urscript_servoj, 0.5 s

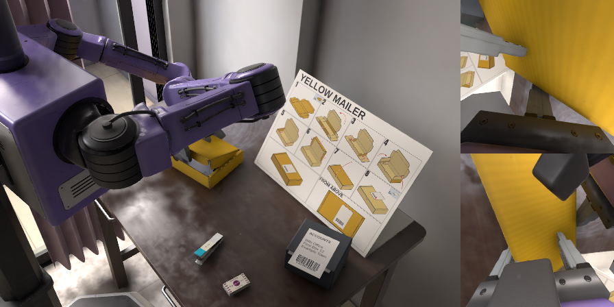R joints 94 20 59 103 -87 -69 17, 457 -38 71, 19 0 -98, 98 2 19, 73. L joints 69 20 78 62 -38 -42 21, 567 -26 36, 5 -72 -69, 5 70 -72, 0. Torso joints 774. Base. Camera -250 -766 957, 56 48 -67, 65 -76 0
servoj([1.6423, 0.3467, 1.0236, 1.7946, -1.5141, -1.2089, 0.2987]) # right
rq_move(57) # right
servoj([1.2022, 0.3544, 1.3560, 1.0879, -0.6655, -0.7379, 0.3741]) # left
rq_move(255) # left
set_torso([0.774])
set_base([0.000, 0.000, 0.0000])

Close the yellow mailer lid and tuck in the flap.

servoj([1.6373, 0.3421, 1.0183, 1.7906, -1.5224, -1.2000, 0.2986]) # right
rq_move(66) # right
servoj([1.4521, 0.6018, 1.2548, 1.4465, -0.7155, -0.8397, 0.6754]) # left
set_base([0.000, 0.000, 0.0002])
